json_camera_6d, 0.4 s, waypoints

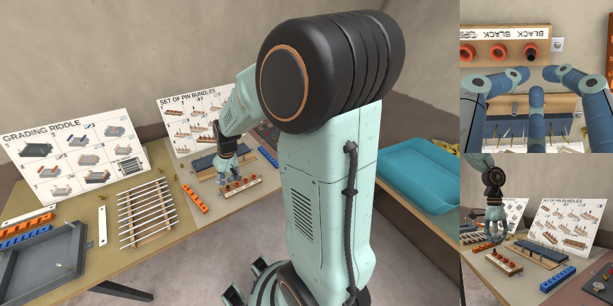R -20 107 682, -4 71 71, -100 -6 0, 17, tips 0 -17 147, 15 8 147, -14 8 147. Base. Camera 638, 0 -71 -71
{"arm": {"position": [-0.020, 0.107, 0.682], "rotation": [-0.042, 0.705, -0.708, -0.998, -0.059, 0.001], "gripper": 0.017, "thumb": [0.000, -0.017, 0.147], "index": [0.015, 0.008, 0.147], "middle": [-0.014, 0.008, 0.147]}, "base": [0.000, 0.000, 0.000]}

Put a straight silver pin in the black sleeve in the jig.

{"arm": {"position": [-0.135, 0.037, 0.750], "rotation": [-0.034, 0.707, -0.706, -0.999, -0.032, 0.016], "gripper": 0.017, "thumb": [0.000, -0.017, 0.147], "index": [0.015, 0.008, 0.147], "middle": [-0.014, 0.009, 0.147]}, "base": [0.000, 0.000, 0.000]}
